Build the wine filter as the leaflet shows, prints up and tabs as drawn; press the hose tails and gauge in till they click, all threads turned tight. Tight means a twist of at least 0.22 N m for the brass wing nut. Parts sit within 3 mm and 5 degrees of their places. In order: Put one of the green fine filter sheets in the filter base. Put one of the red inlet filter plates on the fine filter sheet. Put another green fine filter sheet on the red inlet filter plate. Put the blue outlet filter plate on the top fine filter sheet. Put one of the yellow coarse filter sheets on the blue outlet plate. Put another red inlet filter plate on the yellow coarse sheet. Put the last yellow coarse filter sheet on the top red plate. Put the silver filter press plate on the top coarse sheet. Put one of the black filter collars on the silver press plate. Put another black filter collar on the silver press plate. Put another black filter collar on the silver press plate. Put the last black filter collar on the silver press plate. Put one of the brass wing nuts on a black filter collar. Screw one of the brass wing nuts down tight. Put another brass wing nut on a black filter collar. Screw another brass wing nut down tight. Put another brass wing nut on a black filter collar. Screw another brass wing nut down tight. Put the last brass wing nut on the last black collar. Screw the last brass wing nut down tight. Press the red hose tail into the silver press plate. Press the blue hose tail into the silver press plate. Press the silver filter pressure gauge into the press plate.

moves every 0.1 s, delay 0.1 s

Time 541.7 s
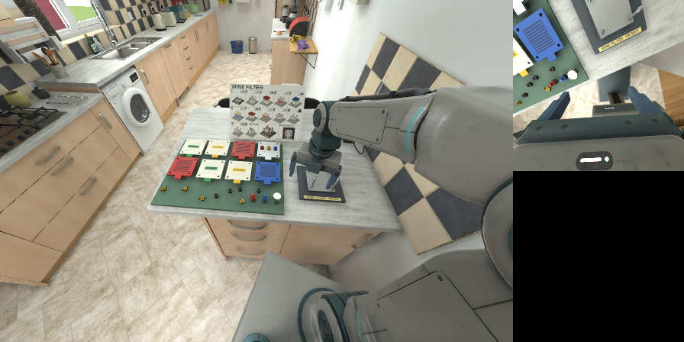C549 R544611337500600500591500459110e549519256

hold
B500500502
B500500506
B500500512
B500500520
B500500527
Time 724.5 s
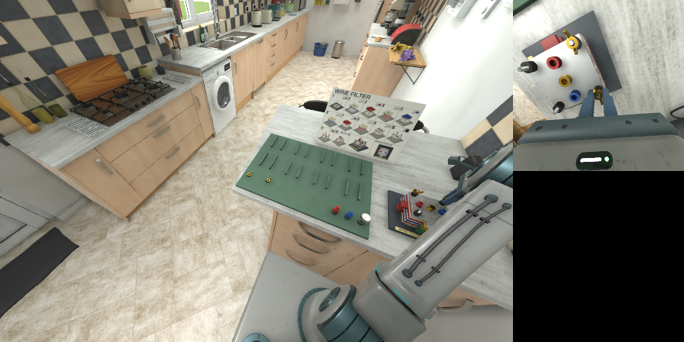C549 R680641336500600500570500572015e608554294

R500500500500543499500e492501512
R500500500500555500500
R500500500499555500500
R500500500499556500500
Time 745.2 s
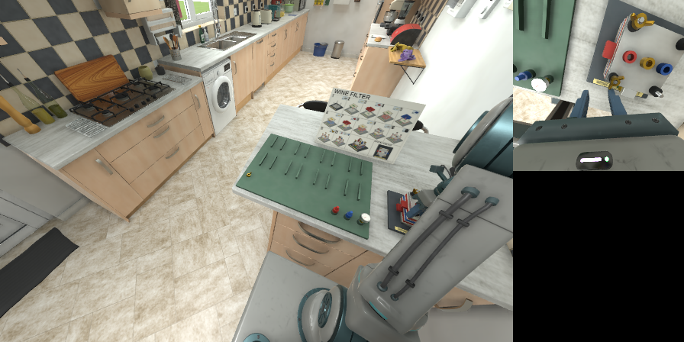C549 R639639321500600500600500498035e576531287

R499501516500492500500
R501501517500492501500
R505500516500492501500
R510500510500492500500
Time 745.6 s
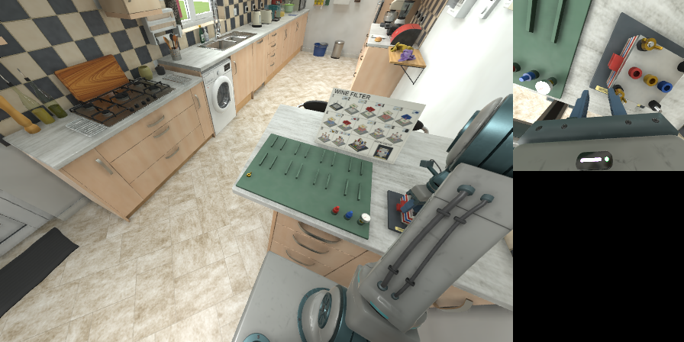C549 R639640327500600500600500509035e577532290

R515500505501491500500
R517500500501491500500
R517500495500492500500
R514500489500492499500
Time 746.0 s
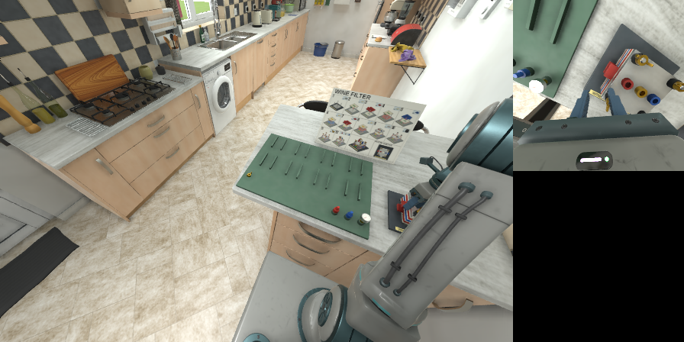C549 R644640329499600500598500521034e581534291

R509500483500492500500
R507500480500492500500
R505500479500492500500
R500500481500492500500
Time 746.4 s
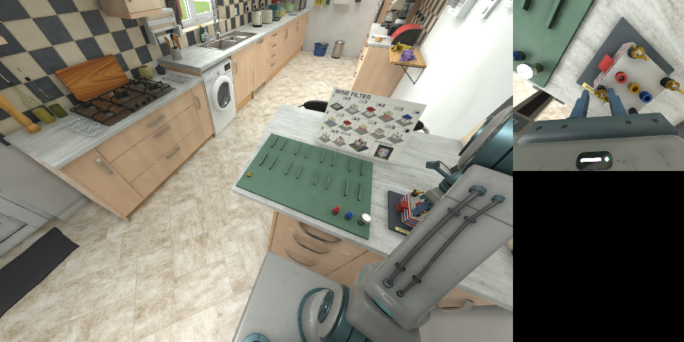C549 R648640323500600500595500532035e583533287

R493500485500492500500
R488500488500492500500
R485500492500492500500
R485500498500492500500
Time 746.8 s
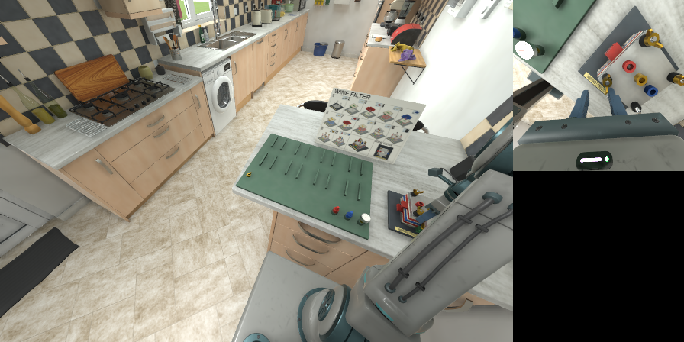C549 R645640317500600500591500543035e581531283

R485500505500492500500
R488500511500492500500
R490500514500492500500
R493500516500492500500
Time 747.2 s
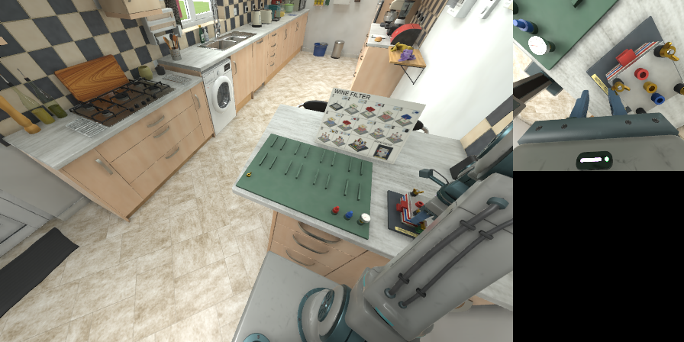C549 R640640319500600500585500552035e578530283

R496500516500492500500
R504500514500492500500
R510500512500491500500
R515500508500491500500
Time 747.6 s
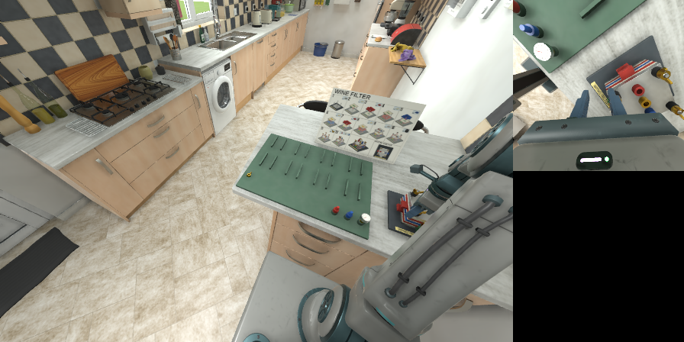C549 R640640325500600500579500561034e580531285

R517500504500492500500
R518500496500492500500e509506503
R516501492500493500503
R512501494500495500500
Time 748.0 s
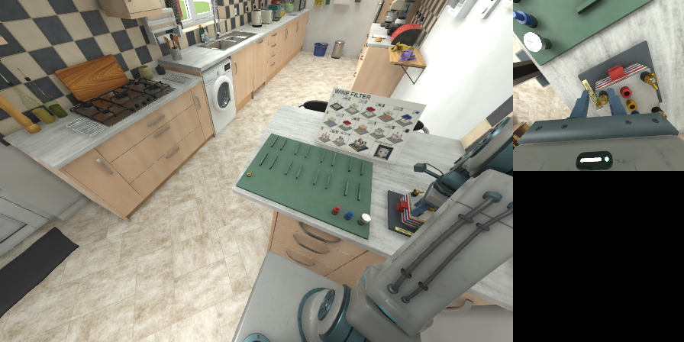C549 R646640325500600500571500570034e584533286

R508502498
R503504501
R500504501
R500502500
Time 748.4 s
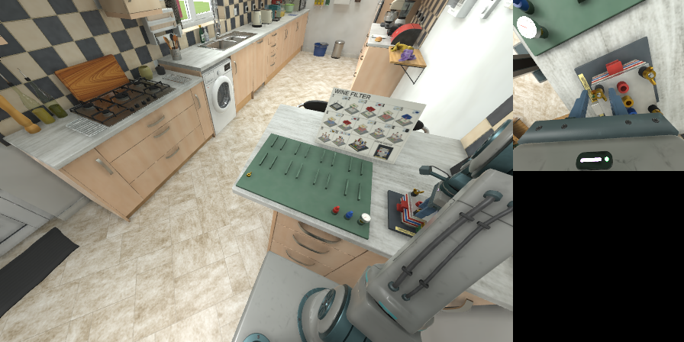C549 R648641325500600500569500572037e585534287

hold
hold
hold
R500500500500500500469
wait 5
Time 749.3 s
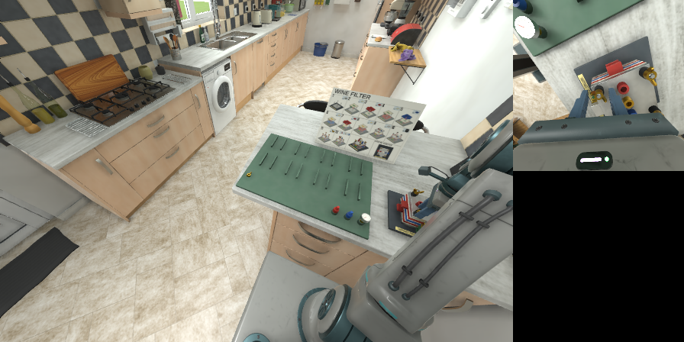C549 R648641325500600500569500572037e585535287

hold
hold
hold
hold
R500499499500522500500
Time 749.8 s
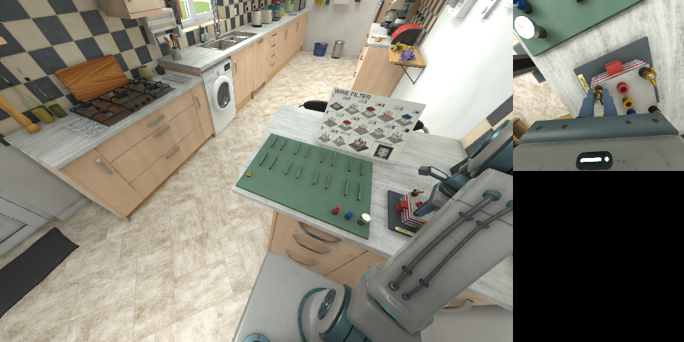C549 R648641325500600500569500572015e585535287

R500499499500543500500
R500499500500555500500
R500499500500556499500
R500499500500556499500
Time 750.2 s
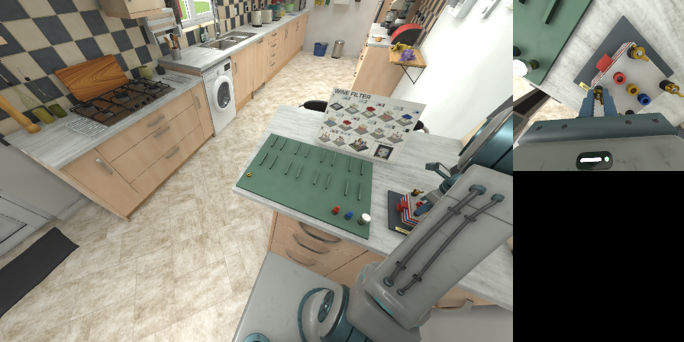C549 R648641325500600500599500514015e583535291

R500499500500556500500e489504515
R500499499500556500500
R500499499500555500500
R500499499500555500500
